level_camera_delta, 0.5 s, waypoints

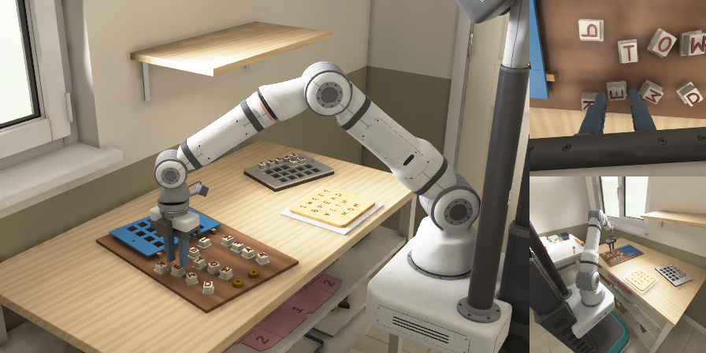R -202 781 1322, 0 100 0, 81 0 -58, 29. Base. Camera 834, 0 40 92, 100 0 0

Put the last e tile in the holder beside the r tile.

R500523500
